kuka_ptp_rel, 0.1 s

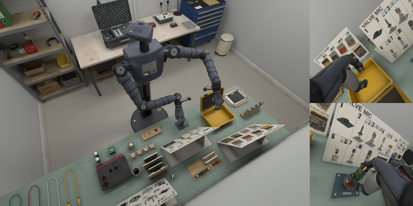R joints 42 -8 -85 77 -2 -96 107, 469 129 903, 15 6 -99, 91 -40 11, 30, tips 15 25 124, 24 70 125, 6 69 125, -10 41 62, -22 40 57. L joints 31 70 -41 99 63 -49 15, 540 400 1013, 0 0 -100, -98 19 0, 30, tips 15 -24 124, 23 -69 125, 6 -69 125, -10 -40 66, -21 -39 60. Torso joints 840. Base. Camera 972 -372 2153, -51 24 -82, 46 89 -3

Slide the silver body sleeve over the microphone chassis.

R: PTP_REL {A1 1.92, A2 0.79, A3 -0.90, A4 1.98, A5 2.24, A6 -1.35, A7 0.75}
L: PTP_REL {A1 -0.01, A2 -0.08, A3 -0.03, A4 -0.05, A5 -0.08, A6 0.01, A7 0.01}
L: GRIP(30.2)
